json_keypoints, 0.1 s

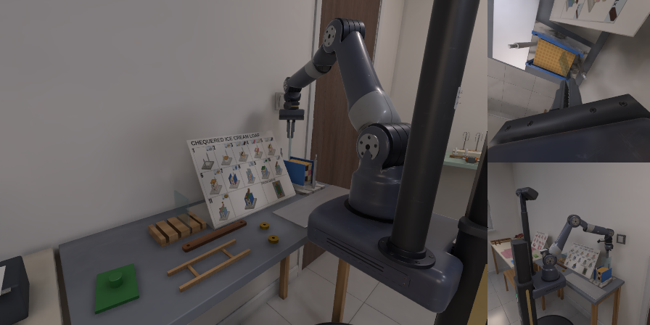R 556 -185 237, 0 0 -100, 69 72 0, 5. Base. Camera -186 622 385, 78 -57 -25, -59 -81 0
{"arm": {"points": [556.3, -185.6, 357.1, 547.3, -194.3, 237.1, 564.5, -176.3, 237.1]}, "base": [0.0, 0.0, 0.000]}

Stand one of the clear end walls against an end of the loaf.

{"arm": {"points": [559.6, -185.7, 356.4, 550.8, -191.0, 236.5, 567.4, -179.7, 236.4]}}
